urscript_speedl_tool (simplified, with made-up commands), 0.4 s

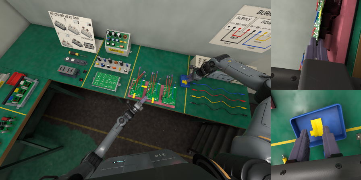R 476 740 350, -16 99 5, 28 0 96, 28. L 90 761 180, 69 0 72, 0 100 0, 2. Base. Camera 817, 0 95 31, 100 0 0

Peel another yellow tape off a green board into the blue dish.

right: speedl(in_tool([0.174, -0.198, -0.029, -0.09, -0.09, 1.01]), a=5)
right: rq_move(179)
left: speedl(in_tool([0.000, 0.000, 0.000, 0.00, 0.00, 0.00]), a=5)
left: rq_move(255)
set_base([0.000, 0.000, 0.000])
